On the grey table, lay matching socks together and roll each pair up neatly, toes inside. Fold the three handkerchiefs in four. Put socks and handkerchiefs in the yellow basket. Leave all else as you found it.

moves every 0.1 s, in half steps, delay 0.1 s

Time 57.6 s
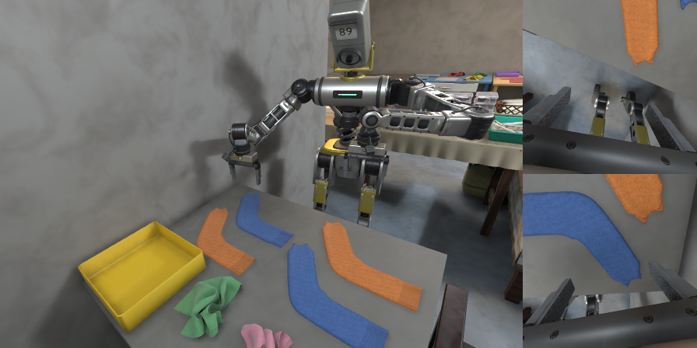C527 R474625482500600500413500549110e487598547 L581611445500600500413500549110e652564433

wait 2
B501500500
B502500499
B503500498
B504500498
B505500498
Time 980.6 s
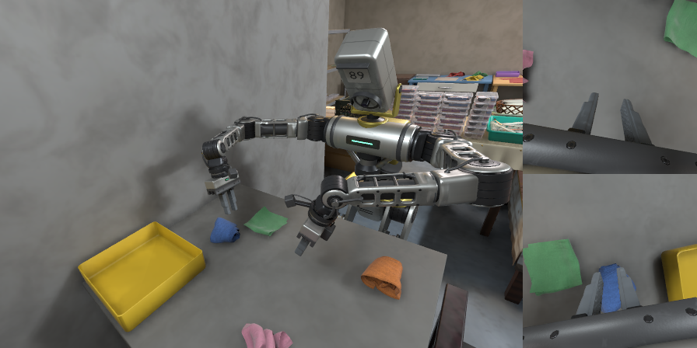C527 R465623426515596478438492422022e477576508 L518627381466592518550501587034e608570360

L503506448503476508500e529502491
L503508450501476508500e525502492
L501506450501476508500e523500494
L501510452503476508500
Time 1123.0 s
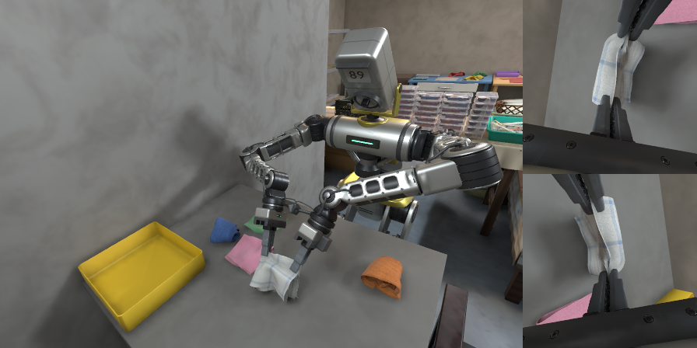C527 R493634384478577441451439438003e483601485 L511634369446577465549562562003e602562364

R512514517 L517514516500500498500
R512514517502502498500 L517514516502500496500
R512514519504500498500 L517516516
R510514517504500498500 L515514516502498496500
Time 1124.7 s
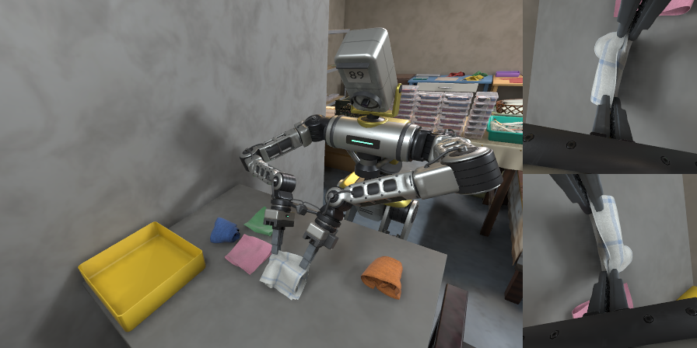C527 R500642393480581444449443436003e482604490 L519642378450580468551557564003e602564364

R508516517 L515516514503498494500
R508518517506502497500 L515518514503498494500
R508518519506502497500 L515518514505500494500
R510516517506500497500 L515518514505500494500
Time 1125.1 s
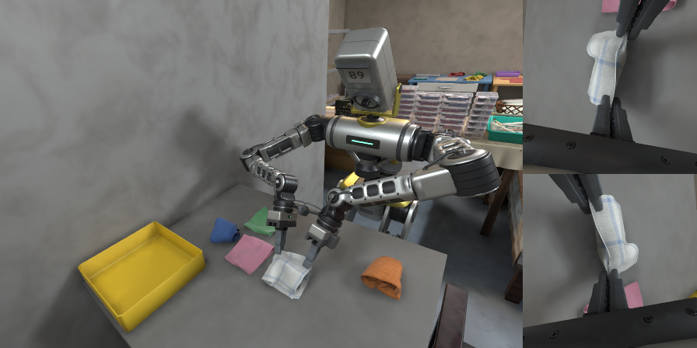C527 R502645396482583447447446434003e482605491 L521645382452583470552554566003e602566364

R510516517506500497500 L515516512505498494500
R508516517507502495500 L515516514507498495500
R508518517509502495500 L515518514507500493500
R510516517511500493500 L517518514509500491500
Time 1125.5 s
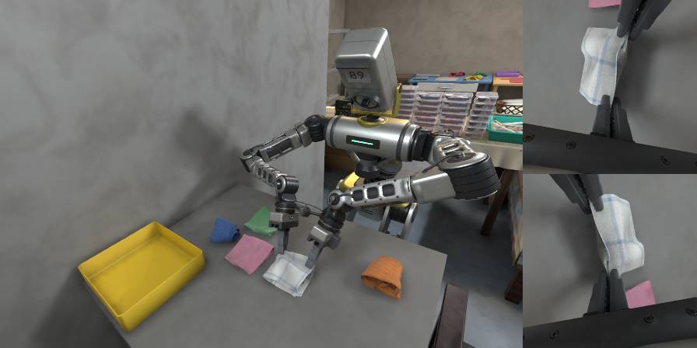C527 R505648400485585450445451432003e482606492 L524648385455585474554549568003e601567363

R510516517511500493500 L517516514509500491500
R507512513509502495500 L513512509507500495500
R503508510 L507508507504500496500
L506504503
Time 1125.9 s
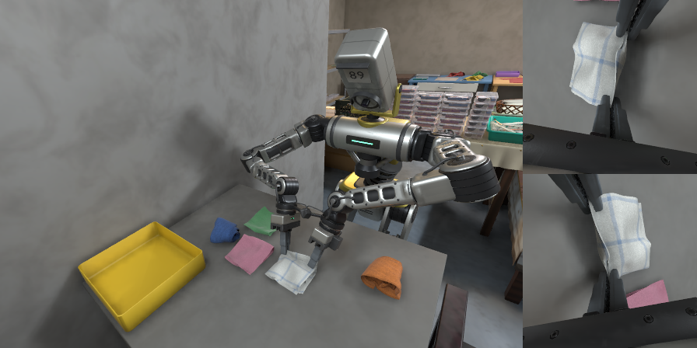C527 R507651402489589455443458429003e483606492 L526651387458588479556543571003e602569363

R498502504502500500500
hold
hold
R500498500500500498525
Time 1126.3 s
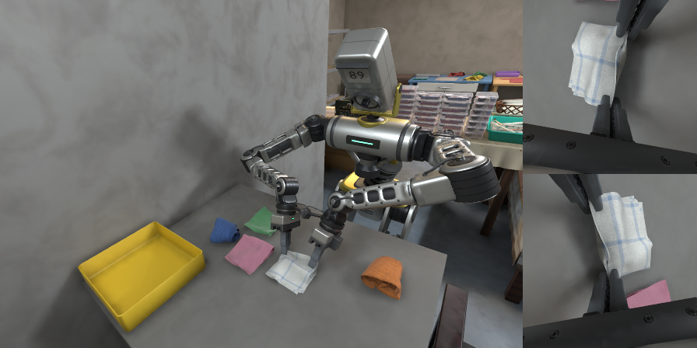C527 R507652403490589456443458429003e483607492 L526651388459589480556542571003e602569363

R502498498498498496500
R507498495497496492500
R511498489495494489500
R515500487493494487500
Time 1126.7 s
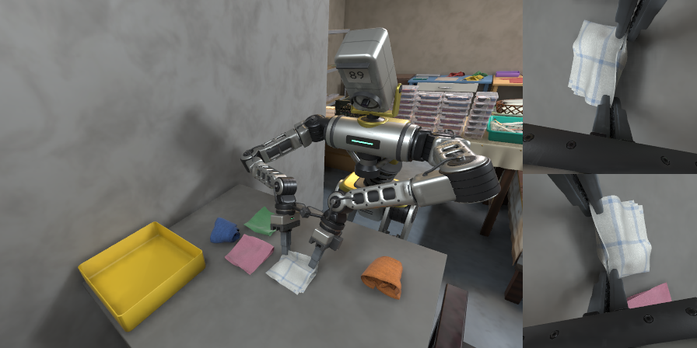C527 R508651402495589454443460428003e483607493 L527651387459589479556542571003e602569363

R517500488491494487500
R517500488491494485500
R515500487491494485500
R513500489491492487500
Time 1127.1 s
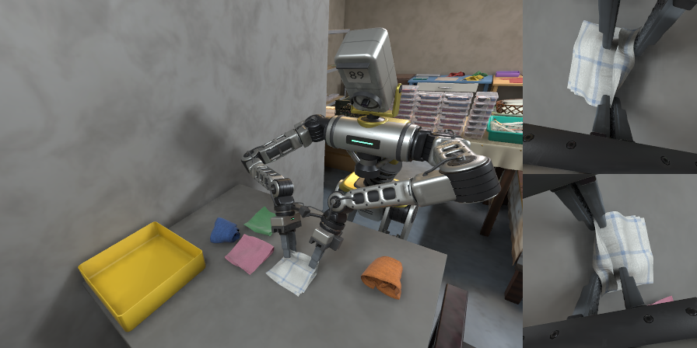C527 R512651399506586449442461428028e483608494 L527651387459589479556542571003e602569363

R513500489491492487500
R513500489491494487500
R513498489491494487500
R511500491493496489500
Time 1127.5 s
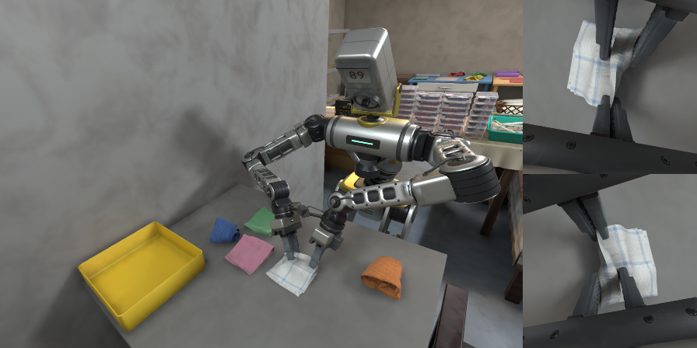C527 R515651397516581444442462428028e484610496 L527651387459589479556542571003e602569363

R507500495497498494500
R504500498498498498500
hold
R500500500
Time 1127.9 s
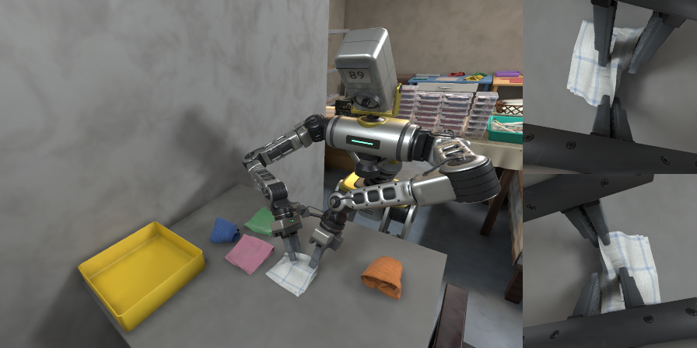C527 R516651396521579443442463427028e484611496 L527651387459589479556542571003e602569363

hold
R500500500500500500494
R500500500
R500500500500500500494
hold
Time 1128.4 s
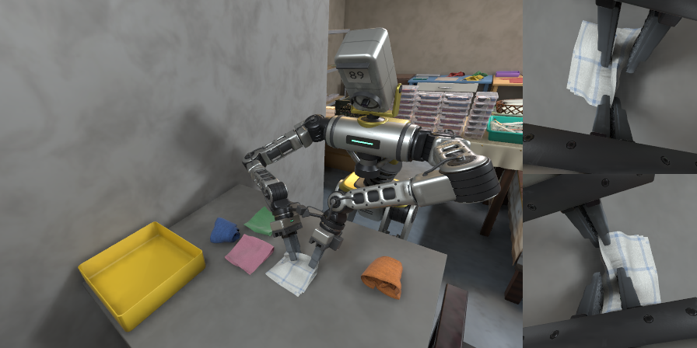C527 R516651396521579443442462427022e484611496 L527651387459589479556542571003e602569363

R500500500500500500494
hold
R500500500500500500497
hold
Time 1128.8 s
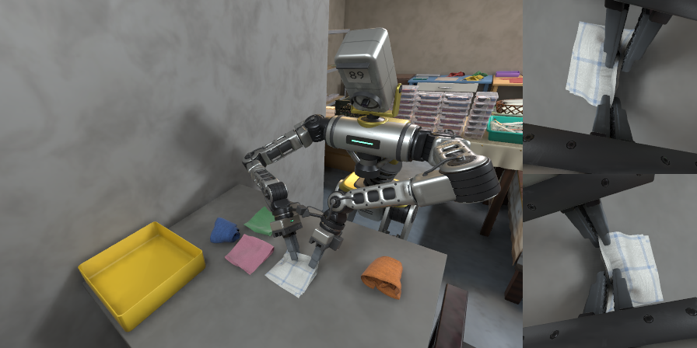C527 R516651396521579443442462427010e484611496 L527651388459589479556542571003e602569363

R500500500500500500497
hold
hold
hold
hold
R500500500500500500504
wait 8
L504498496500500498517
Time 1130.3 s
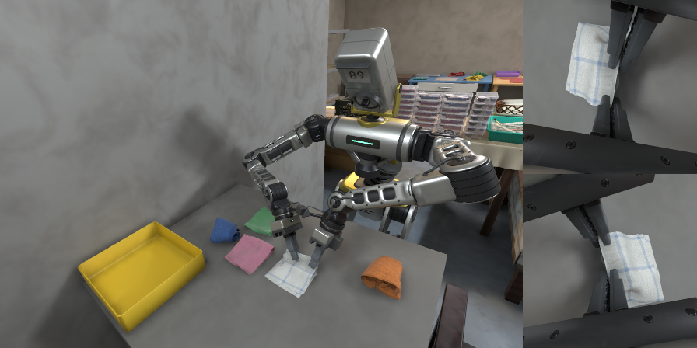C527 R516651396521579443442463427003e484611496 L527651387459589479556542571003e602569363

L511496493
L521492488504500496500e521486494
L530488483507500495500e531482491
L532482479507500495500e537484490
